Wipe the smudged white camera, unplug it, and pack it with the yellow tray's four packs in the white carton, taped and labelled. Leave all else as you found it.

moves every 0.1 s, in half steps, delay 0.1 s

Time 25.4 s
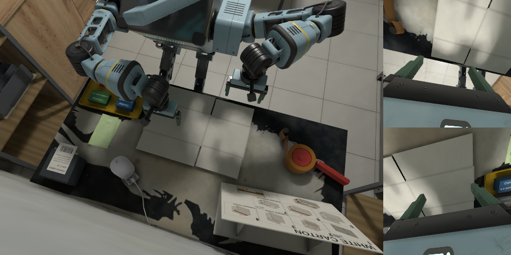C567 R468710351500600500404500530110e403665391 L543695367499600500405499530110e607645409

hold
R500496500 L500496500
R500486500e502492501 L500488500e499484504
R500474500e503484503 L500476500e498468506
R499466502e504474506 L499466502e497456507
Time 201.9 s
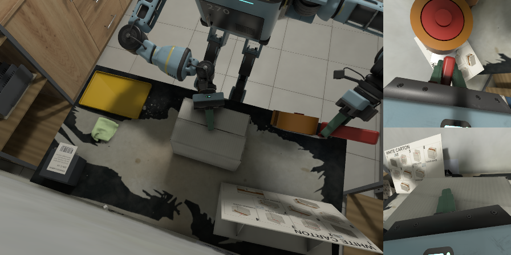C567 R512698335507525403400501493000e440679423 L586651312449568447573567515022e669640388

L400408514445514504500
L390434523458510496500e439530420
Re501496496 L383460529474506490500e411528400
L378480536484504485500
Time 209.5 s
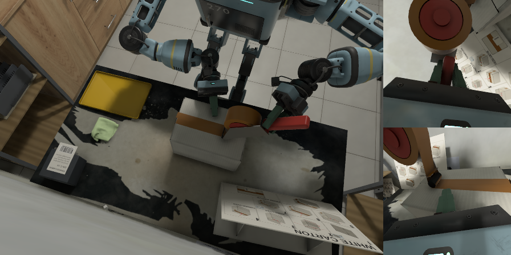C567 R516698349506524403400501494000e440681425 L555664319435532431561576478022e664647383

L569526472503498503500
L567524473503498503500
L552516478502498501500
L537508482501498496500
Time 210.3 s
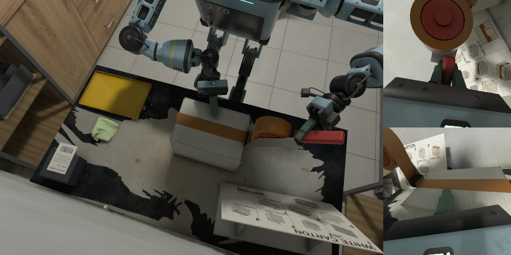C567 R516698349506524403400501494000e440681425 L575667311433530432555582481021e672638395

L524526488500500504500
L504536495
L484526502
L474512507501500503500
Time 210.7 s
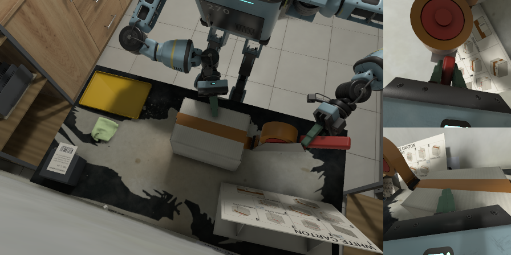C567 R516698349506524403400501494000e440681425 L580673309433529432554582482022e673639396

L466506510
L468510511
L477522508500502504500
L479538505
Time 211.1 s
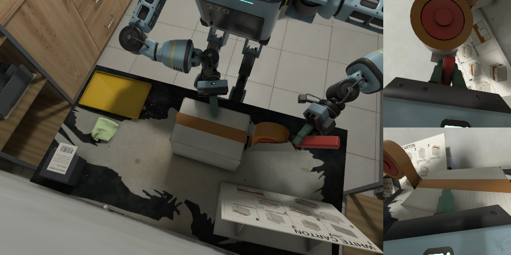C567 R516698349506524403400501494000e440681425 L575676311434529431555581482022e671641393

L479546505
L481542503
L483526504
hold
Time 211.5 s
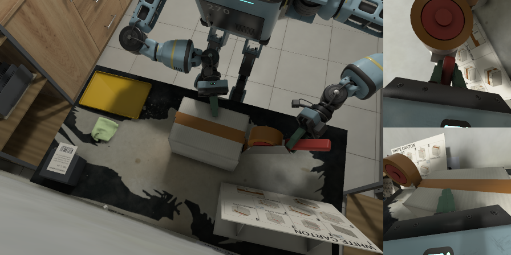C567 R517698349506524403400500494000e440681425 L574686312434529431555581481022e669644390

hold
hold
L474486507501502498500
L461474511498502488500
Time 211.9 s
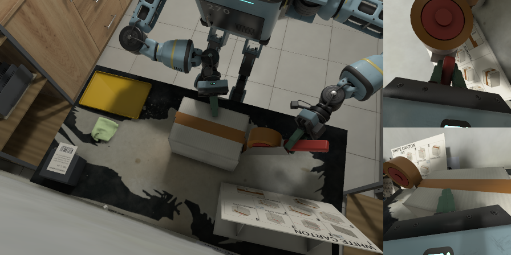C567 R517698349506524403400500494000e440681425 L574687312435529430556580481022e669645390

L456466513495504485500
L456464513493504484500
L455466515494504483500
L455472516495504481500
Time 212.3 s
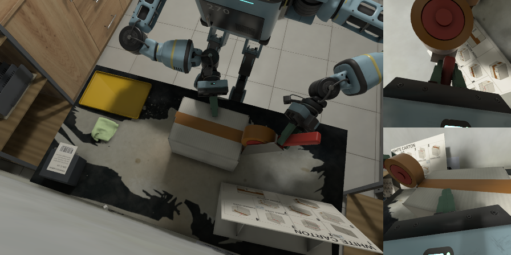C567 R517698349506524403400500494000e440681425 L566680314442538428572565476022e666646385

L450478517495504481500
L451478515493502480500
L485484505498502493500
R497522501 L533496487506502513500
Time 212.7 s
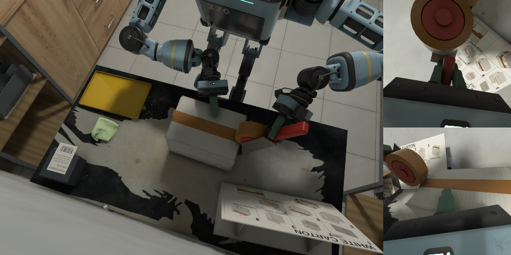C567 R516698349506524403400501494000e440681425 L559675317448543426582550472022e661647379

L573502473508500523500
L585502469511500522500
L577508474518496514500
L559518482528492507500
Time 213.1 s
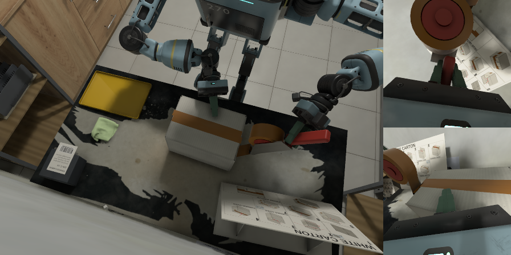C567 R517698349506524403400500494000e440681425 L576676311442542430573565478022e670642392

L547524489535492503500
R497518501 L545524490540490501500
R498504506 L545530494549488496500
R499490508 L544536498558488495500
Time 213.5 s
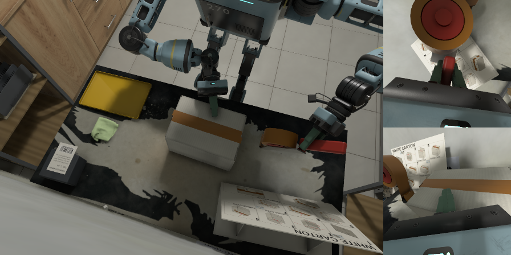C567 R516698349506526404400500494000e439681425 L586682309447563442574567504022e671641393

R499472508 L545538501565486493500
R500460511e495478491 L550538505570484491500
R499472508 L554540506575482491500
L555544507576482492500
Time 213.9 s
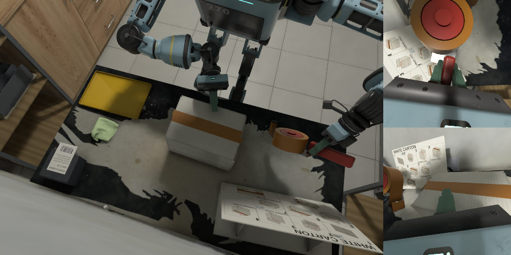C567 R516692351506527404400500494000e439679424 L596690310455585472576553539022e668643388

R500500500 L555550507575484491500
L556554505571484489500e448520441
L556564505562484490500e447522444
L553574502550488492500
